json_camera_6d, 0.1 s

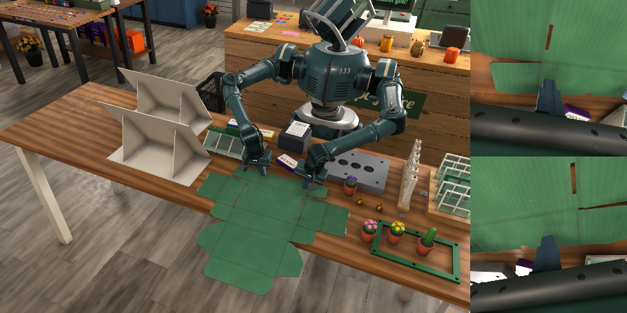R 112 65 1419, 28 64 72, -90 -9 43, 0. L 270 110 1360, -5 56 82, -91 -37 20, 0. Base. Camera 960, 0 -79 -62
{"right": {"position": [0.112, 0.065, 1.419], "rotation": [-0.341, 0.761, -0.552, -0.899, -0.092, 0.429], "gripper": 0.000}, "left": {"position": [0.270, 0.110, 1.360], "rotation": [-0.421, 0.736, -0.530, -0.906, -0.374, 0.201], "gripper": 0.000}, "base": [0.000, 0.000, 0.000]}

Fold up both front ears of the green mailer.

{"right": {"position": [0.113, 0.072, 1.423], "rotation": [-0.349, 0.764, -0.542, -0.904, -0.122, 0.410], "gripper": 0.000}, "left": {"position": [0.269, 0.116, 1.366], "rotation": [-0.412, 0.742, -0.529, -0.911, -0.345, 0.225], "gripper": 0.000}, "base": [0.000, 0.000, 0.000]}
